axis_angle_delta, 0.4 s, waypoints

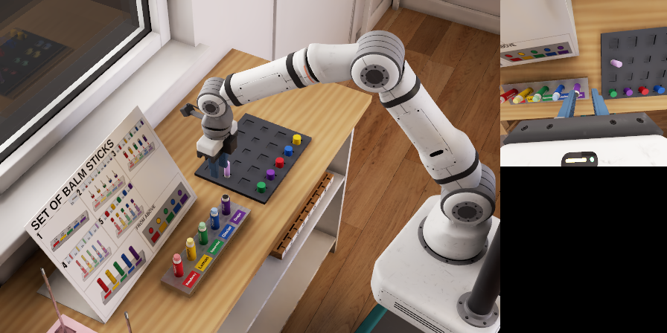R 585 244 943, -1 0 -100, 16 -99 0, 30. Camera -202 1101 2148, 44 -54 -72, -78 -63 0

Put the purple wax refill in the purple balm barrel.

position: 4.5 -7.7 -2.8; rotation: -0.93 -0.35 -0.15 0.2
